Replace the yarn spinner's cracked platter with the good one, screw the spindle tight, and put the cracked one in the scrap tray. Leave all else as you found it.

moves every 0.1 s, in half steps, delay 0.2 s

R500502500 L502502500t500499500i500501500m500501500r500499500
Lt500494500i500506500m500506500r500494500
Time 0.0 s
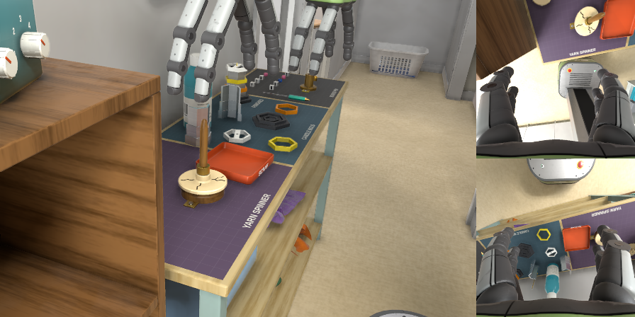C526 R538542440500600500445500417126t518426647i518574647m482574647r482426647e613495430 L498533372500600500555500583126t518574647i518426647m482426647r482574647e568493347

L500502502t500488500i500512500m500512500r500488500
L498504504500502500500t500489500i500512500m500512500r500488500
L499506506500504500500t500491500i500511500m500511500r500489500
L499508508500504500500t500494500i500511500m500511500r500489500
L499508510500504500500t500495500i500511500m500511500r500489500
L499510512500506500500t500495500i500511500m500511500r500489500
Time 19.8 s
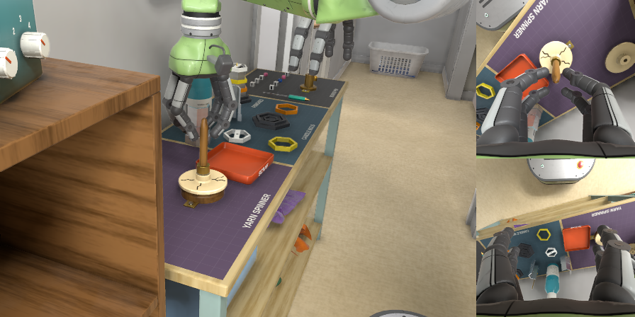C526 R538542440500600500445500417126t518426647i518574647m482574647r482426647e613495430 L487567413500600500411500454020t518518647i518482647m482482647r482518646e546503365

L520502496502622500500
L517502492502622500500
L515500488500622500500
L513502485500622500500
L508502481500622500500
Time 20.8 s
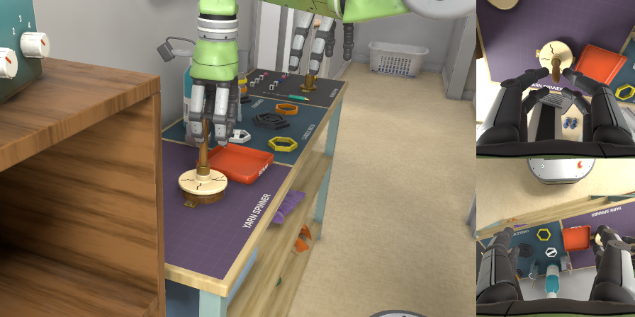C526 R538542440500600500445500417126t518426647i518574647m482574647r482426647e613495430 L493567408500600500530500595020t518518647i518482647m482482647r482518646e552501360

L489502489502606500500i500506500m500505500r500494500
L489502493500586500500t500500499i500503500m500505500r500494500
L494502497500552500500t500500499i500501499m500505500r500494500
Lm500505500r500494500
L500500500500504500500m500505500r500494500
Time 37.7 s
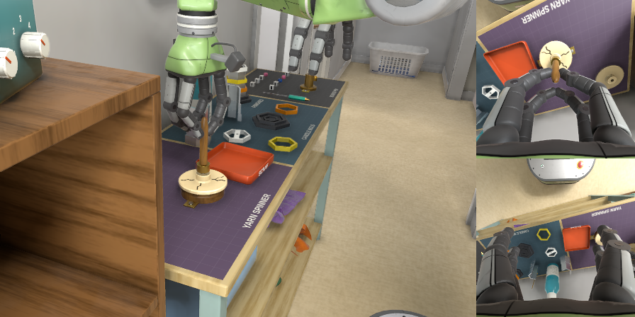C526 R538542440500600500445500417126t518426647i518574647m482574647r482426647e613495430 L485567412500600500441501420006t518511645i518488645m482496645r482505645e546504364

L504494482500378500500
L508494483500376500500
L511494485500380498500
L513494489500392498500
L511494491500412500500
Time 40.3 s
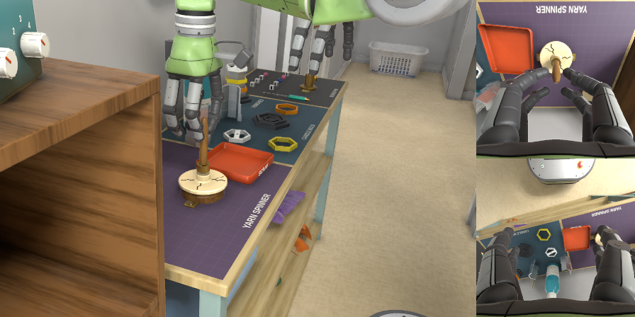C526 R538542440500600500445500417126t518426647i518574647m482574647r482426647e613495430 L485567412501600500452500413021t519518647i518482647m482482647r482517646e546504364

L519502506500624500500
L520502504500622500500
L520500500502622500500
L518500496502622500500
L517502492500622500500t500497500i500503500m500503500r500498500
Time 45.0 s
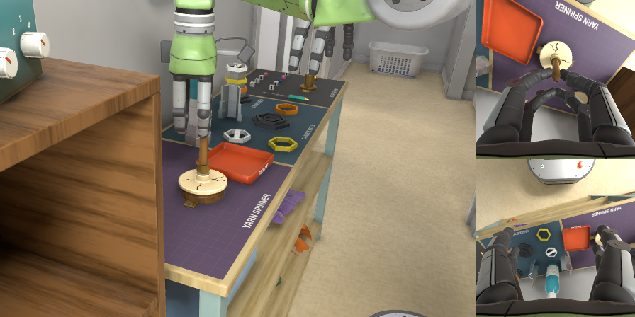C526 R538542440500600500445500417126t518426647i518574647m482574647r482426647e613495430 L484566409500600500501500400006t517511645i518489646m482495645r482504644e546504364

L499458452500462500500t501468479i500546464
L498464422500450500500
L504496401500444498500t499472481i500548461
L500514396500440500500
L501528403498436500500
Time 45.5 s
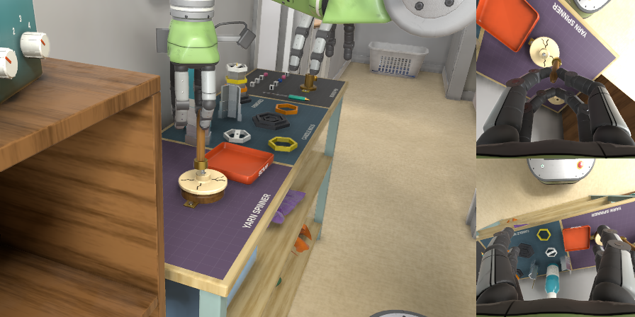C526 R539542440500600500445500417126t518426647i518574647m482574647r482426647e613495430 L484559397500600500529500404005t519507644i518487647m482495645r482504644e549505359

L505548429498438500500
L508564455498442500500
L506558477498460500500
L501538492500480500500
L502520500
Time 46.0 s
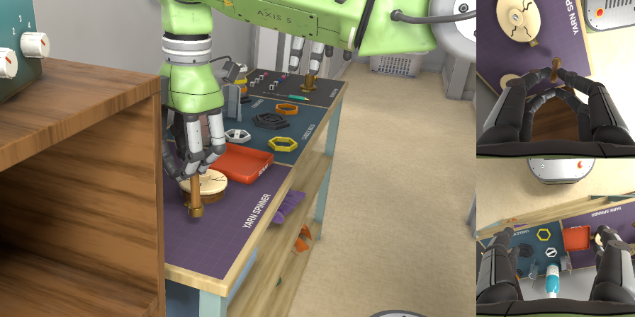C526 R538542440500600500445500417126t518426647i518574647m482574647r482426647e613495430 L485571378501600500574500433005t519507644i518487647m482495645r482504644e557509351

Lt500474484i500546465m500539469r500462470
Lt500480489i500540474m500533477r500468478
Lt500486493i500532482m500525485r500475486
Lt499489495i500527486m500520489r500480489
hold
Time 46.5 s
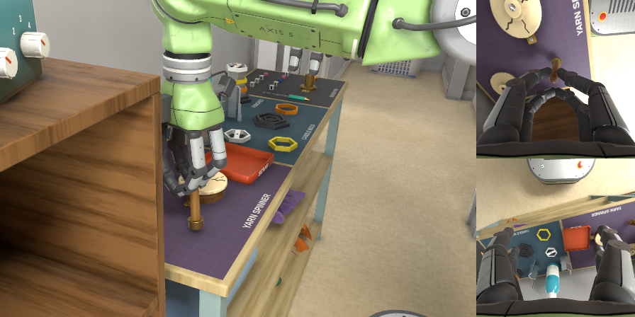C526 R538542440500600500445500417126t518426647i518574647m482574647r482426647e613495430 L485574378500600500577500437005t519508644i518487648m482495645r482505645e557509351

Rt500503500i500498500m500498500r500502500e498508500 Li500526486e500512500
Rt500508500i500492500m500492500r500508500 L500506500
Rt500512500i500488500m500488500r500512500 L502512500
Rt500510500i500489500m500489500r500511500 L500514500
Rt500508500i500489500m500489500r500511500 L502516500498498502500
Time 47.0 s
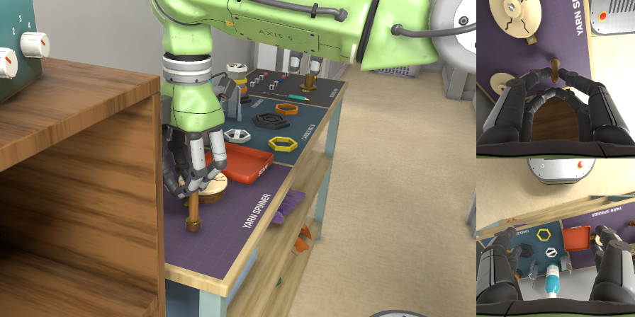C526 R538542440500600500445500417120t518432647i518568647m482568647r482432647e613496430 L485575378500600500577500437007t518510645i518487647m482495645r482505645e557511351

Rt500506500i500489500m500489500r500511500 L502512500
Rt500505500i500489500m500489500r500511500 L502512498500500500500t500488495i500521490m500518491r500483491
Rt500505500i500489500m500489500r500511500 L502512498t500496498i500507497m500506497r500494497
Rt500507500i500489500m500489500r500511500 L502512498t500501500i500499500m500499500r500501500
Rt500508500i500489500m500489500r500511500 Lt500502500i500499500m500499500r500501500
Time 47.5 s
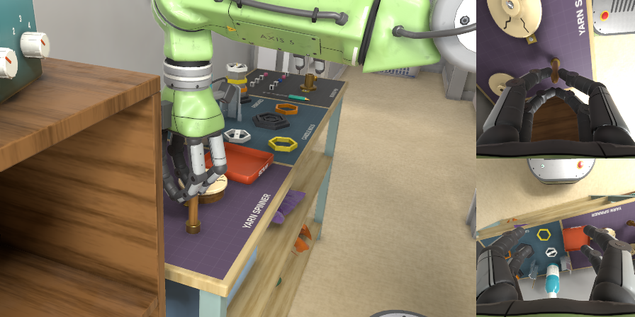C526 R539542440500600500445500417090t518445647i518551647m482551647r482449647e613496430 L485576378500600500578500437007t518510645i518487647m482495646r482505645e557511351

Rt500509500i500489500m500489500r500511500 Lt500502500i500498500m500499499r500501499
Rt500509500i500488500m500488500r500512500 Lt500502500i500498500m500498499r500502499
Rt500509500i500489500m500489500r500511500 Lt500506501i500495500m500493500r500507500
Rt500509500i500494500m500494500r500506500 Lt500512501i500490500m500485501r500515501
Rt500511499i500496499m500496499r500504499 Lt500515501i500488499m500482501r500518501
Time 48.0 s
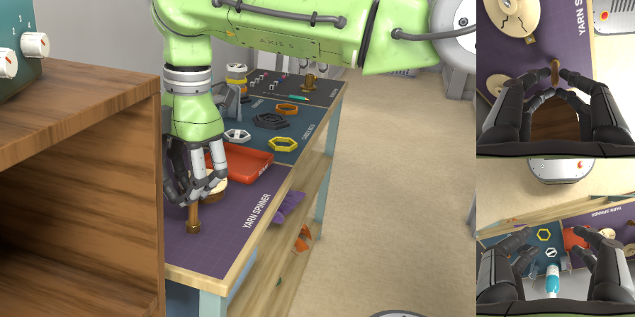C526 R538542440500600500445500417060t518457647i518534647m482534647r482466647e613496430 L485578378500600500578500437013t518513645i518484647m482492645r482508645e557511351

Rt500503499i500494498m500494498r500506498 Lt500510501m500486501r500514501
Rt500514497i500477493m500477493r500523493 Li500495500
Rt500504500i500500501m500500501r500500501 Li500498500
Rt500503501i500506502m500506502r500494502
Lm500499500
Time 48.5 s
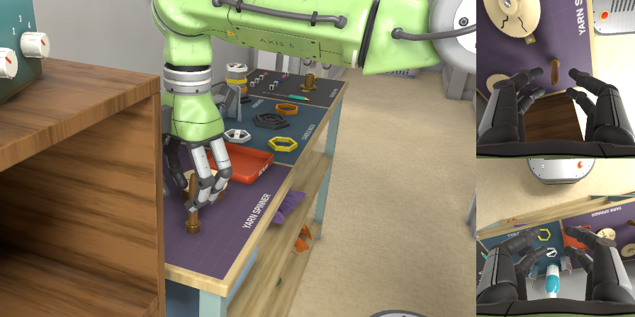C526 R538542440500600500445500417029t518472645i518517644m482517644r482483644e613496430 L485578378500600500578500437040t518528647i518472647m482473647r482527646e557511351

hold
hold
L500498500
L500490500
L502478500
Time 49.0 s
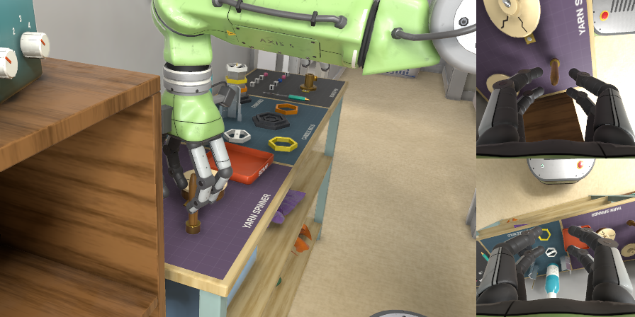C526 R538542440500600500445500417040t518472647i518528647m482528647r482472647e613496430 L485578378500600500578500437040t518528647i518472647m482472647r482527646e557511351

L502460500
R500502498 L500446500
R491506495500496502500 L484442504496506502500
R481512488502492502500 L465450507492510505500
R459522476502488504500 L437470514491514507500
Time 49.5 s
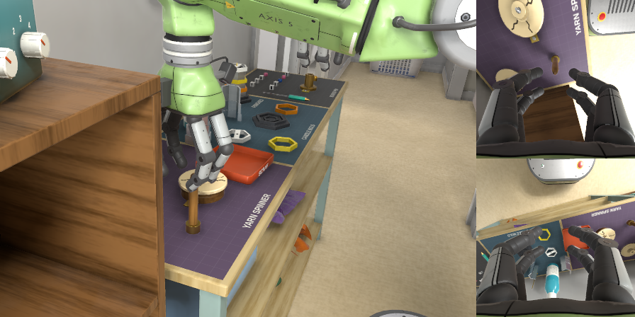C526 R538542439500600500445500417040t518472647i518528647m482528647r482472647e613496430 L485568378499600500578500437040t518528647i518472647m482472647r482527646e557510351

R443530467503482508500 L413490519491516507500
R428536461505476510500 L401498520491516509500
R423538455505474510500 L401500520491516511500
R421538453503474510500 L406508521491518511500
R421540453501472512500 L410520521491520513500
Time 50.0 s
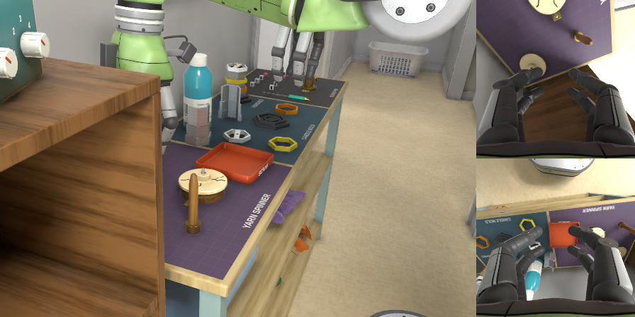C526 R524549432495600503459501409040t518472647i518528647m482528647r482472647e605498430 L464562382492599492568499427040t518528647i518472647m482472647r482527646e542506357

R421540453501472512500 L431546517491520515500
R423540453501472512500 L455572510491520515500
R423538453501474514500 L480582506493518513500
R423540453501474514500 L496576502497512510500
R425542455501472514500 L504558502
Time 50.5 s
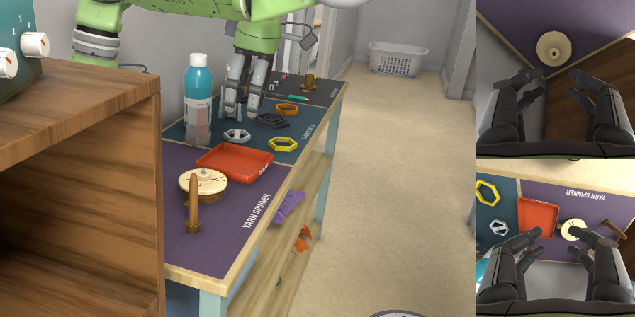C526 R503560420486599503482500402040t518472647i518528647m482528647r482472647e590498426 L445573386481597486555499416040t518528647i518472647m482472647r482527646e528500364

R430548459499472512500 L504540500500502504500
R451560471499474512500 L502520500
R472568483499476512500
R491556493
R500536498498494504500
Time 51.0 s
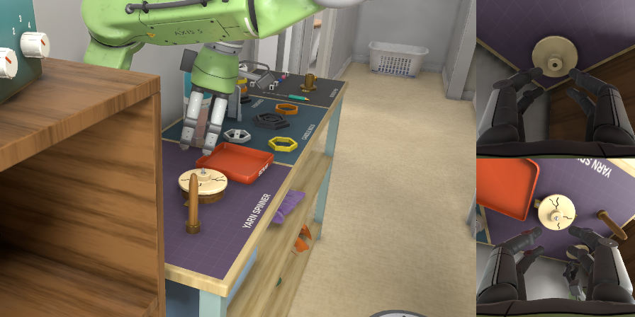C526 R486571410478597500504500400040t518472647i518528647m482528647r482472647e575494422 L445584386477596485551499414040t518528647i518472647m482472647r482527646e527500365

R502520500
hold
R502502502
hold
hold
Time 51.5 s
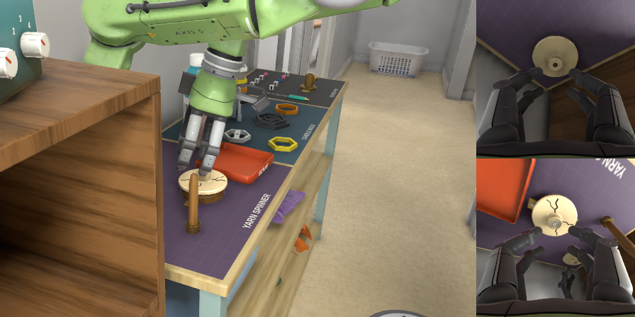C526 R484579409474597497511500401040t518472647i518528647m482528647r482472647e573494421 L445584386476596486551500414040t518528647i518472647m482472647r482527646e527500365

hold
R502508500 L502510502
R502518502500502500500 L500518502
R502524502 L500524502500502500500
R502524502 L502524500
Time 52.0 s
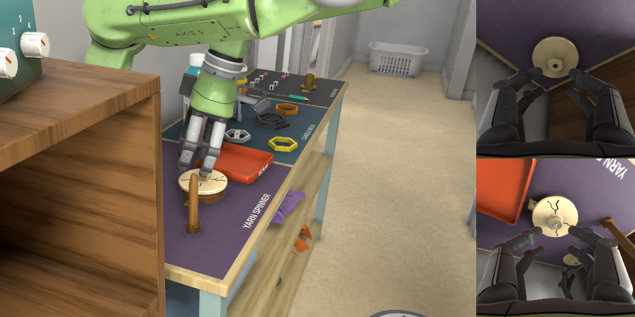C526 R485580409474597497511500401040t518472647i518528647m482528647r482472647e573494421 L445584386476596486551500414040t518528647i518472647m482472647r482527646e527500365

R502518500 L502520500
R502514500 L502514500
hold
hold
Lt501500500
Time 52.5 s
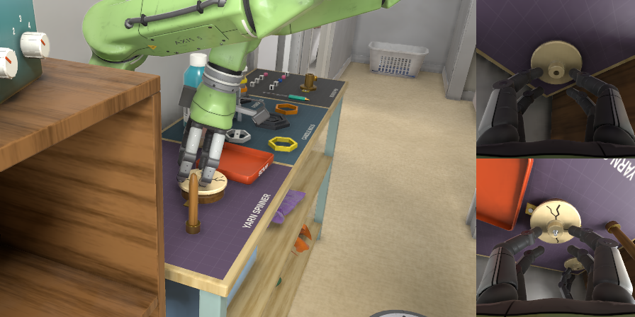C526 R485585409474597497510500400040t518472647i518528647m482528647r482472647e570493421 L445589387476596486551500414040t518528647i518473646m482472647r482527646e524499367

Rt500506500i500495500m500494500r500506500 Lt501494500i500505501m500506500r500495501
Rt500512500i500489500m500489500r500511500 Lt500489500i500510500m500511500r500490500
Rt500513500i500488500m500488500r500512500 Lt500488500i500512500m500512500r500488500
Rt500504499i500495499m500495499r500505499 Lt500497499i500505499m500504499r500495499
Rt500509496i500487495m500487495r500513495 Lt500492497i500511496m500511496r500488496
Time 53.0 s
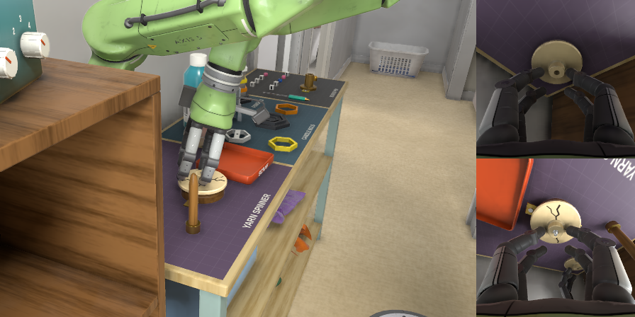C526 R485585409474597497510500400027t518479647i518522647m482521647r482479647e570493421 L445589387476596486551500414028t518521647i518477647m482479647r482521647e524498367

Rt500515493i500478490m500480490r500520490 Lt500486494i500519492m500518492r500481492
Rt500517493i500476490m500479490r500521490 Lt500484494i500521491m500520491r500480491
Rm500487494r500513494 L504506500t500483494i500522491m500515493r500485493
Rt500516494 Li500522491r500489495
Ri500477491 Lm500511495
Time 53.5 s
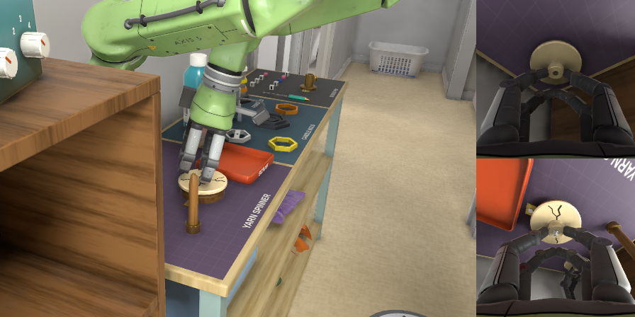C526 R485585409474597497510500400019t518483646i518518645m482506641r482494641e570493421 L445589386476596486551500414019t518517645i518483645m482494642r482505642e524498367

Li500523491
R502498500
R502488500
R502476500
R502466500t500511496i500484494m500496499r500504499
R502460502500502500500t500507497i500490497m500502501r500498501
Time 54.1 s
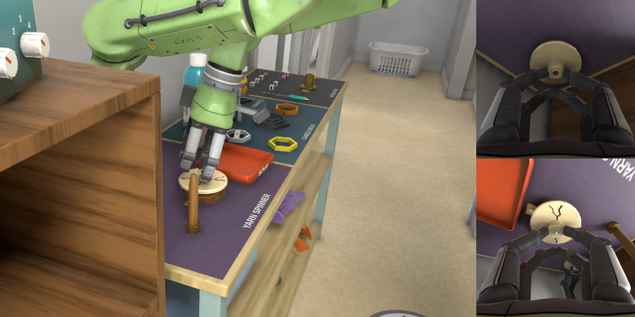C526 R485584409474597497510500400019t518483646i518518646m482506641r482494641e571494421 L445589386476596486551500414018t518517646i518483645m482494642r482505642e524498367

R502454504500504500500
R510458523500510500500 L504500500
R525468552500516500500t500509497i500487495m500497499r500503499 L504490500
R540482577500518500500t500511496i500484494m500495498r500505498 L502474502500502502500
R549492588500518500500t500513495i500482493m500492497r500508497 L504452504500508502500t500489496i500516494m500505498r500496498
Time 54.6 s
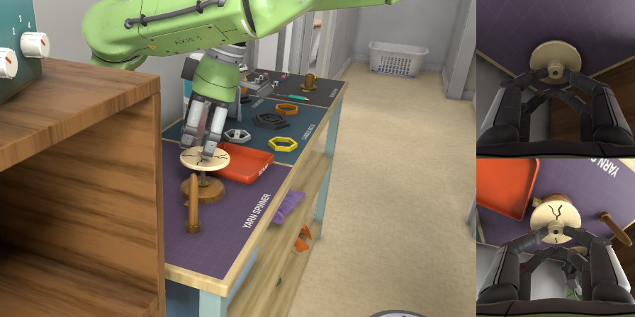C526 R486573411474597498506500400020t518482646i518519646m482508643r482492643e576496423 L445589386477596486551500414018t518517646i518483646m482494642r482505642e524499367

R551502593500520500500t500514495i500480492m500491496r500509496 L515438509500514500500t500493498i500509497m500499501r500502501
R551506593500520500500t500516494i500477491m500489495r500511495 L532430517500522500500t500492497i500511496m500500501r500500501
R547506590502518500500t500516493i500476489m500488494r500511494 L551438529500526500500t500490496i500513495m500503499r500497499
R544504584502516500500 L570458537500524500500t500488495i500516494m500506497r500494497
R535502569502514500500 L581480544500522500500t500487495i500518493m500508496r500492496
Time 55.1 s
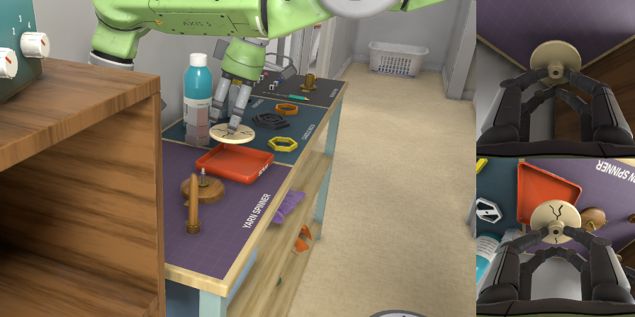C526 R497571434474597502489499401019t518483646i518518646m482506642r482494642e590502430 L448576389474596489542500409019t518517647i518482646m482493643r482507643e533503363

R525504546500510500500 L587494548500522498500t500485494i500520492m500510495r500490495
R514502525 L587500548500520498500t500483493i500523490m500512494r500488494
R505502510502502500500 L589502546500520498500
L582508542500520500500t501484493i500522490m500511494r500489494
L572516539500520500500t501485493i500521491m500510495r500490495
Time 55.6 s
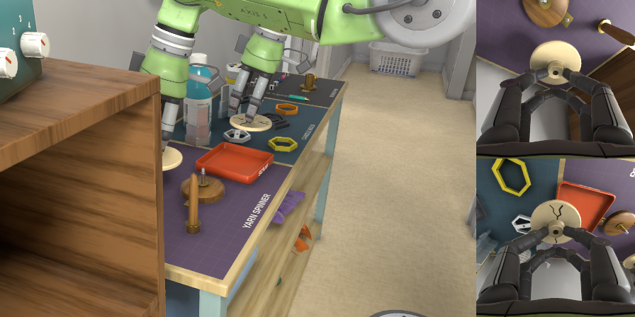C526 R505571450474597505479499402019t518483646i518518646m482506642r482494642e597504434 L469570400473596494522500402018t518517646i518482646m482494642r482506642e549508360

L553524527500516500500
L525526514500510500500
L506520503
L500510502502502498500i500523491
R502500500
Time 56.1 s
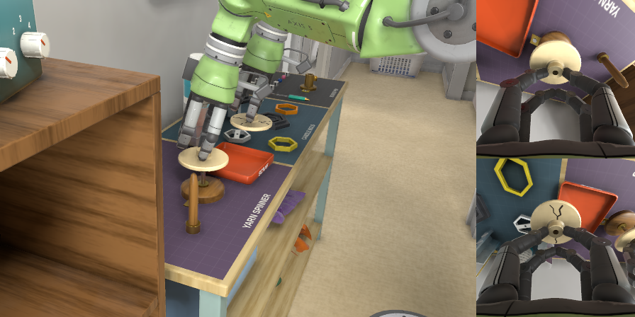C526 R505572450474597506478500402019t518483646i518518646m482506642r482494642e597504434 L484574409472596497508499400018t519516646i518482646m482494642r482506642e558511357

hold
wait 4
R502502498
hold
hold
hold
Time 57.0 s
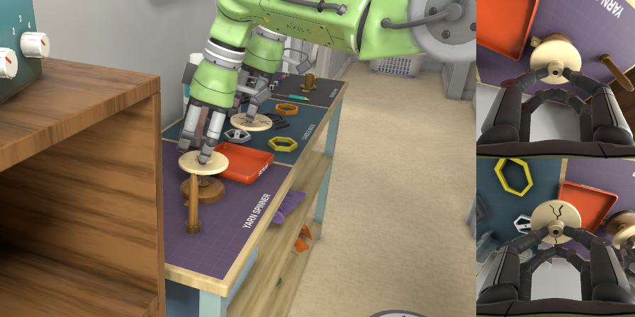C526 R505572450474597506478500402019t518483646i518518646m482506642r482494642e597504433 L484575409473596498506500400018t519516646i518482646m482494642r482506642e557511357

L502508498
L502514498
L502516498
L502514500500498502500
L502512500t499485494i501522490
L500512500
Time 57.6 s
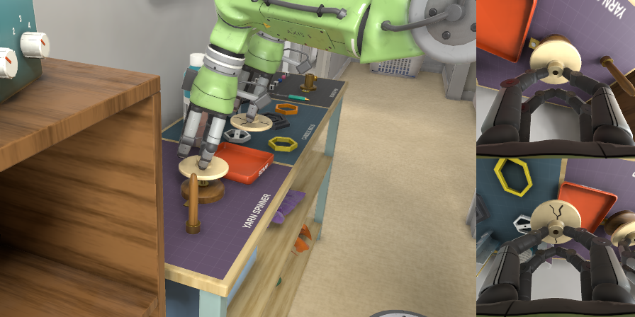C526 R505572450474597506478500402019t518483646i518518646m482506642r482494642e597504433 L484578409473596498506500400018t519516646i518482646m482494642r482506642e557511357

L502514500
L502516500
L502518498
L500518498i501521491
L502518498
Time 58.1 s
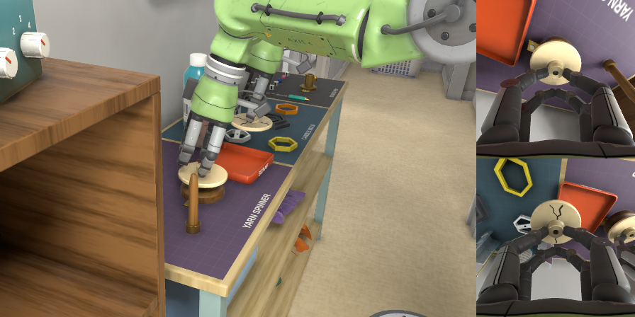C526 R505572450474597506478500402019t518483646i518518646m482506642r482494642e597504433 L484582409472596498507500400018t518517646i518483646m482494642r482506642e557511358

L502516500
L502510500
hold
hold
L500500500
hold
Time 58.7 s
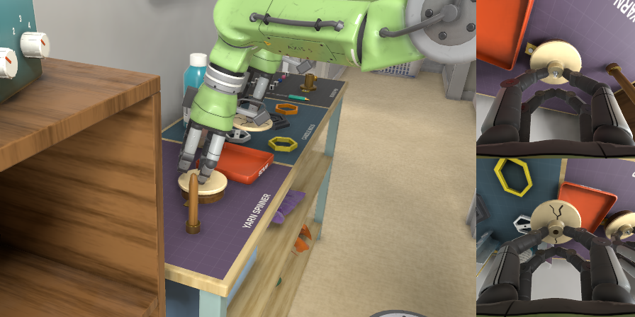C526 R506572450474597506478500402019t518483646i518518646m482506642r482494642e597504433 L484585409472596498507500400018t518517646i518483646m482494642r482506642e557511358

hold
hold
L502502500t500487494i501519492m500508496r500492496
Lt500494498i500509497m500504498r500496498
L502504498t500501500i500500501m500499500r500501500
Li500499500m500499500r500501500
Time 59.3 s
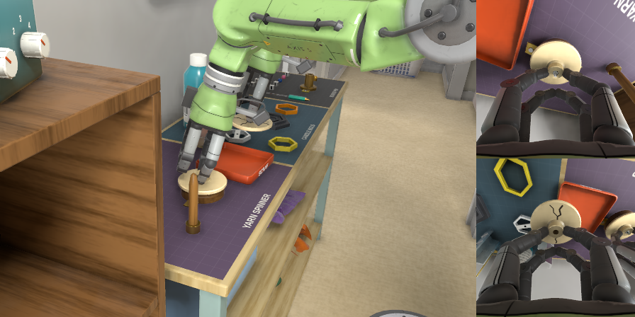C526 R505572450474597506478500402019t518483646i518518646m482506642r482494642e597504433 L484585409472596498507500400018t518517646i518483646m482494642r482506642e557511358

Lt500502500i500498500m500498500r500502500
L502506498t500502500i500498500m500498500r500502500
Lt500504500i500496500m500497500r500503500
Lt500511500i500489500m500485502r500515502
Lt501513500i500486500m500484503r500516503
Lt501512501i500486501m500486503r500514503
Lt501508501i500489501m500492502r500508502
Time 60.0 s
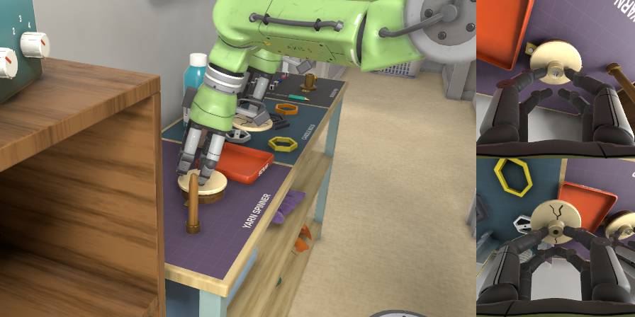C526 R506572450474597506478500402019t518483646i518518646m482506642r482494642e597504433 L484585409472596498507500400032t518524646i518476645m482484644r482516644e557511358

Lt500506500m500495501r500505501
Lt500501500i500500501m500499500r500501500
L502504498t500492499i500511499m500510498r500491498
Lt500484497i500521495m500519494r500481494
L502496498t500482495i500526492m500523492r500477492
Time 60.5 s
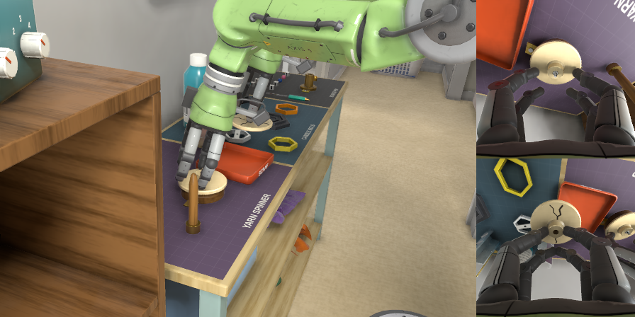C526 R506572450474597506478500402019t518483646i518518646m482506642r482494642e597504433 L484585409472596498507500400051t519533646i518467646m482473646r482527646e557511358

L502480498t500487497i500517495m500512496r500488496
L502456496500490496500t500509503i500489504m500482505r500517505
L501436492501476492500t500508505i500490505m500483507r500517507
L498424478503458488500t500507503i500491504
L498426456504444482500t500500501i500499501
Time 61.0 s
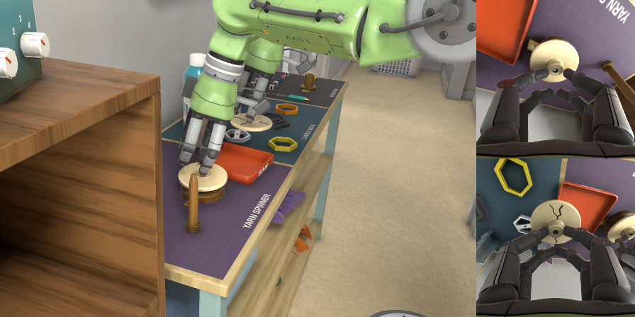C526 R505572450474597506478500402019t518483646i518518646m482506642r482494642e597504433 L484578408474597497512500401027t519522645i518479645m482484644r482516644e557511358

L499440432508436479500i500502499
L501464411510436479500
L502484401510442483500
L504496401509448485500i500501500
L504502421507460489500
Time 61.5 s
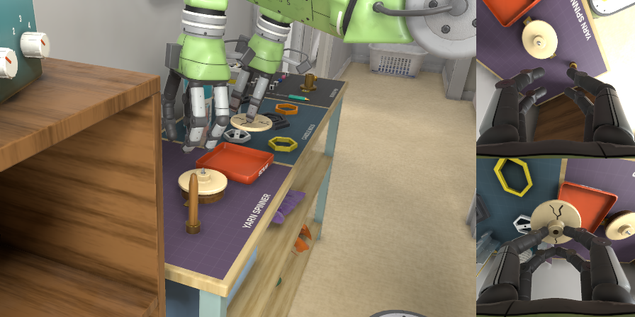C526 R505572450474597506478500402019t518483646i518518646m482506642r482494642e597504433 L485564392492600496559501419033t519524647i518475647m482477647r482523647e555509356

L503504449505474493500
L503504472502486498500
hold
hold
hold
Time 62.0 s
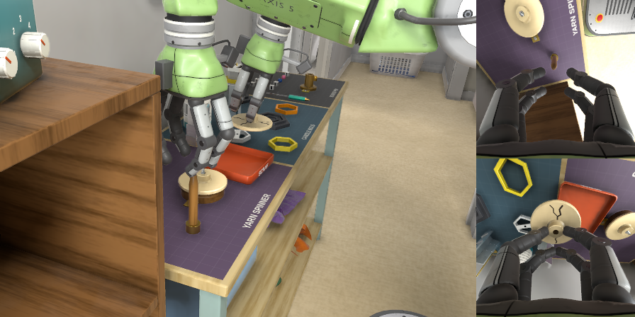C526 R505572450474597506478500402019t518483646i518518646m482506642r482494642e597504433 L486564377500600500578500438033t519524647i518476647m482477647r482523647e558510351

L500500500
hold
hold
L500510500
L496520500t500496500i500503500m500503500r500497500
L494532501t500494500i500505500m500505500r500495500
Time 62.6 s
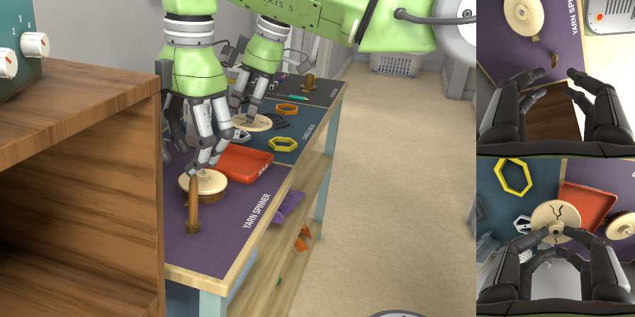C526 R505572450474597506478500402019t518483646i518518646m482506642r482494642e597504433 L485564377500600500578500438033t519524647i518476647m482477647r482523647e557510351

L494542499t500494500i500505500m500505500r500494500
L498548498t500494500i500505500m500506500r500494500
L500546500t500494500i500505500m500506500r500494500
L502536500t500494500i500505500m500506500r500494500
L502524500t500494500i500505500m500506500r500494500
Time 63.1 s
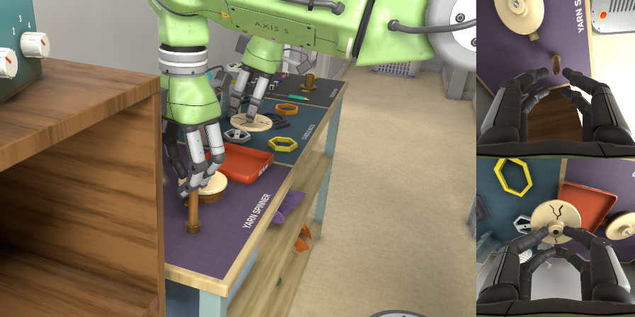C526 R505572450474597506478500402019t518483646i518518646m482506642r482494642e597504433 L484573377500600500578500438019t519516647i518482647m482483647r482517647e556510351

L502514500t500494500i500505500m500506500r500494500
Lt500499500i500501500m500506500r500494500
Lt500500499m500506500r500494500
Lt500496499i500503499m500502499r500498499
Lt500483492i500522490m500519489r500481489
